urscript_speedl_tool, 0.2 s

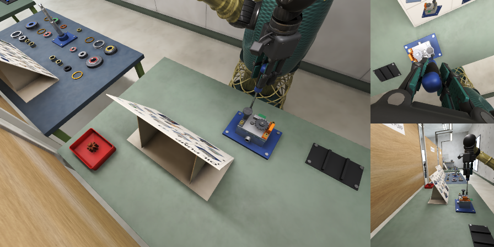R 206 395 400, 0 100 0, -26 0 96, 31. Base. Camera 674, -7 85 52, 100 8 0

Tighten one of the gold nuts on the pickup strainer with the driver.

speedl(in_tool([0.003, 0.002, 0.005, -0.04, 0.01, 2.12]), a=5)
rq_move(255)
set_base([0.000, 0.000, 0.00])
